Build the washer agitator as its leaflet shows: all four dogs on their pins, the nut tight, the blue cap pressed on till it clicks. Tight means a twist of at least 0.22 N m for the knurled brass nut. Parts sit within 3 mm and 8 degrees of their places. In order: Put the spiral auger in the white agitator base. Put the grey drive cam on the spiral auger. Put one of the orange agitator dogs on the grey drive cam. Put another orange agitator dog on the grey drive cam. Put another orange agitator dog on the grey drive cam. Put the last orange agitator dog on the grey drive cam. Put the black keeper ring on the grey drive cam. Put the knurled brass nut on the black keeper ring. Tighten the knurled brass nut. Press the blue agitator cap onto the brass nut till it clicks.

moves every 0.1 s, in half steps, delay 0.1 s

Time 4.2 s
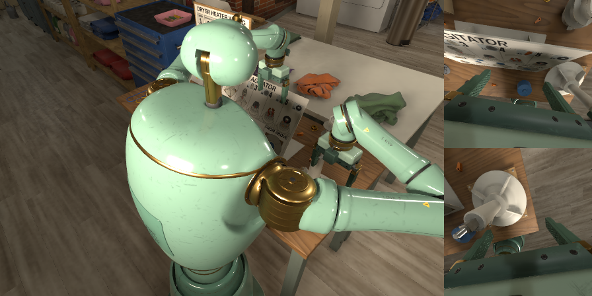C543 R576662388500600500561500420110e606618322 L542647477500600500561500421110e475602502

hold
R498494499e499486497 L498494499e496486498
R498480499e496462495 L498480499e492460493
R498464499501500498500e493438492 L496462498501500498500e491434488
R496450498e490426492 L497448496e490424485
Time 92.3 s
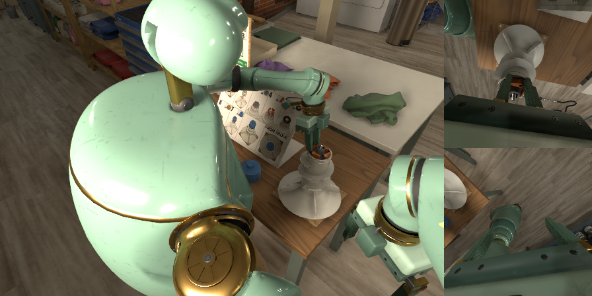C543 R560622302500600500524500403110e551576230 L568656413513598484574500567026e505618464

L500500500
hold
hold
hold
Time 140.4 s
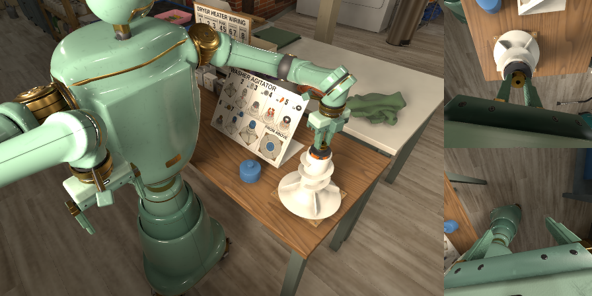C543 R440623334500600500428500430110e373576305 L572649407502600501595497532026e553615473

L497498501504610500500
L497498501504610500500
L499498502502602501500
L499498502501566503500
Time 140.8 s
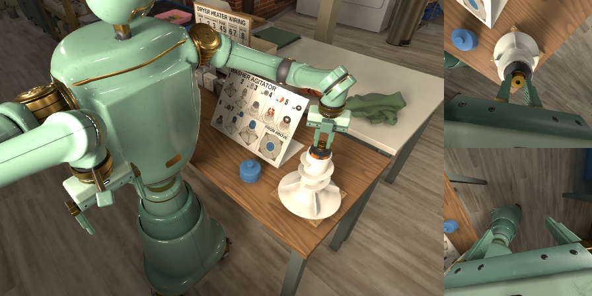C543 R440622333500600500428500430110e373576305 L572649407503600502589498455026e552619472

hold
L499498502500504500500
hold
hold
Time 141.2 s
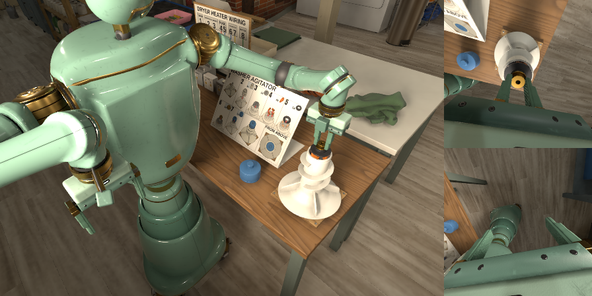C543 R440622333500600500428500430110e373576305 L572649407502600501572499431026e551621471

L499500502500484500514
L499500502500462500511e502496501
L499498502498430499500
L498498499498402499500
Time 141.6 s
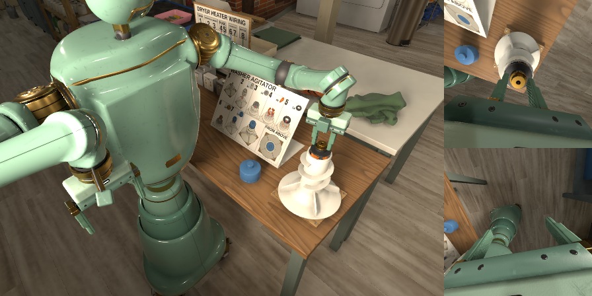C543 R440622334500600500428500430110e373576305 L572649408502600502584499445037e551620471

L498498499496386498500
L498500499496384498500e508476511
L498498499496386498500
L500498500496386498500
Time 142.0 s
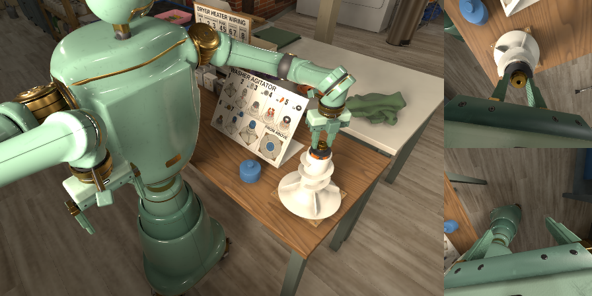C543 R440622334500600500428500430110e373576305 L572649407503600502597497522037e553615473

L500498500496386498500
L500500500496386500500
L500500500496386500500
L500498500498384499500e504484500
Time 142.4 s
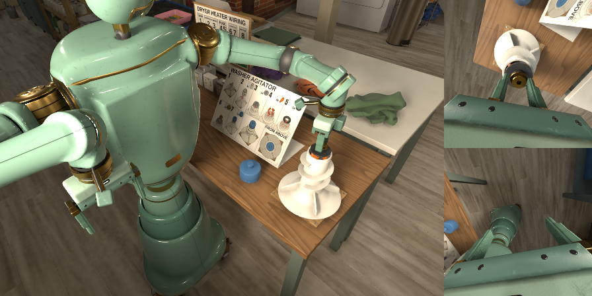C543 R440623334500600500428500430110e373576305 L572649407503600501549498587037e555609475

L500498500498386499500
L500498500496386498500
L502500501496386498500
L502498501496386498500
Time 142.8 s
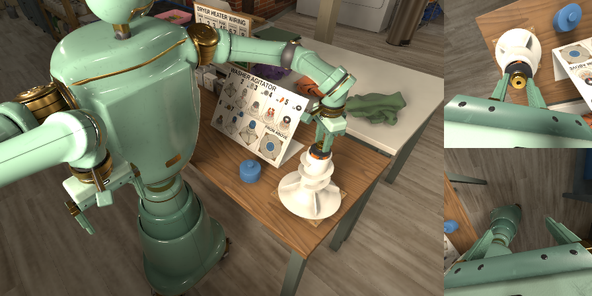C543 R440623334500600500428500430110e373576305 L572649407503600501468500595037e556605476

L502498501497384501500
L499498502497384501500
L499500502496384498500
L499500502496386498500
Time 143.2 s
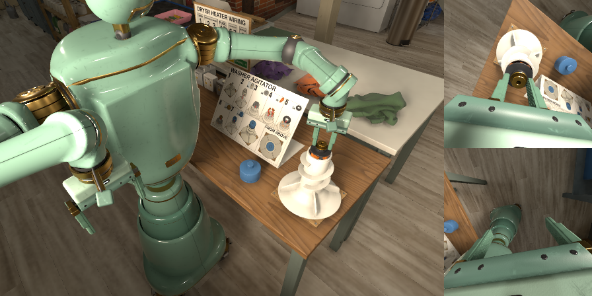C543 R440622334500600500428500430110e373576305 L573649407502600502408501540037e557601477

L499498502498386499500
L500498500498386499500
L500500500496386498500
L499500502496386498500
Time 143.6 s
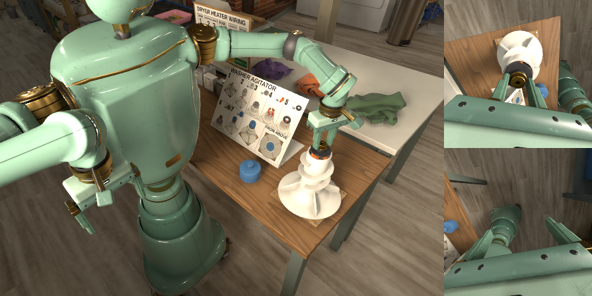C543 R440623334500600500428500430110e373576305 L573649407503600502409503459037e557597477

L498500504496386500500
L499500502496384500500
L499498502498384499500
L500498500498396499480
